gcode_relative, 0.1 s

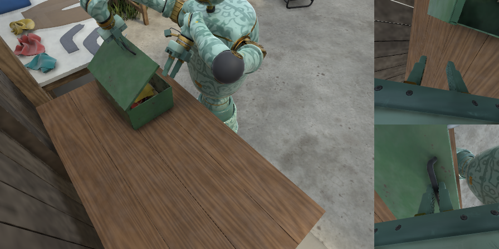R 449 -180 317, -32 0 -95, -95 -2 32, 10. L 392 90 303, 66 6 -75, -74 -8 -67, 40. Base. Camera 730 670 863, -35 -48 -81, -79 61 -2

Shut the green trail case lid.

T1 G91 G1 X-6.4 Y-0.6 Z-6.9 A0.3 B-1.4 C-0.2 S7.4
T2 G91 G1 X-3.5 Y6.5 Z-2.0 A-0.4 B1.9 C1.7 S39.9
